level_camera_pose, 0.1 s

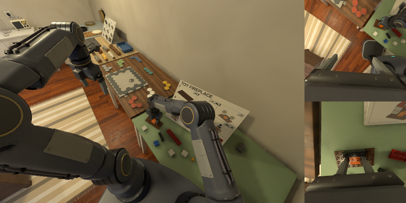R 15 738 441, 1 100 0, 80 0 -60, 42. L -262 362 391, 0 100 0, 91 0 -42, 110. Base. Camera 763, 0 76 65, 100 0 0
R504685360501600500580500440042 L434590348500600500591500458110 B500500500

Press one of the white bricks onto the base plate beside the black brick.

R505677359501600500580500440054
